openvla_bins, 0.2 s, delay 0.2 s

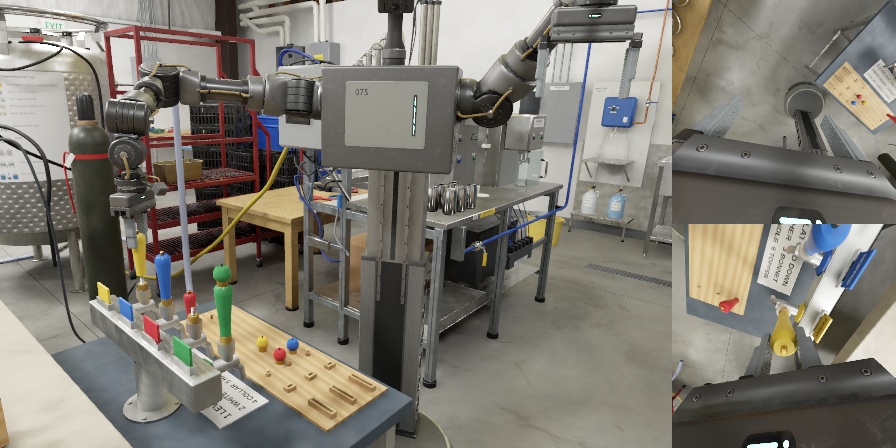R -472 40 1108, -1 96 26, -16 26 -95, 33. L 391 -213 743, -1 97 26, -95 -9 30, 110. Base. Camera 655, 1 -97 -26

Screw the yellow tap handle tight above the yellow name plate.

128 128 129 128 128 128 1 128 128 128 128 128 128 255 128 128 128
